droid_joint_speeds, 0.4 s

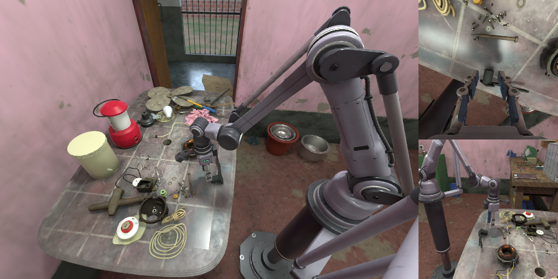R joints -28 38 148 -1 95 140, 377 196 804, -7 -5 -100, 92 -38 -4, 42. Camera 63 430 1388, 55 -43 -71, -62 -79 0

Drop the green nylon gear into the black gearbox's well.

[0.01, 0.09, -0.14, 0.35, -0.19, -0.56, 0.69]
